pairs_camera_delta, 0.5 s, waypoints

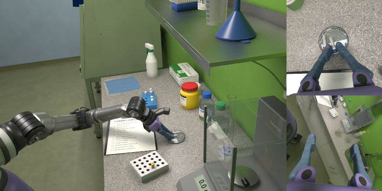R -372 223 543, 65 15 75, 76 -18 -62, 100. L 114 173 1207, 68 60 42, 15 45 -88, 12. Camera 747, -9 -88 -47

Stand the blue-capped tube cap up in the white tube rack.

R: position x=+0 y=+0 z=+0 | L: position x=-3 y=-17 z=-11 rotation rx=-5.5 ry=-6.6 rz=-0.3 grip=-1
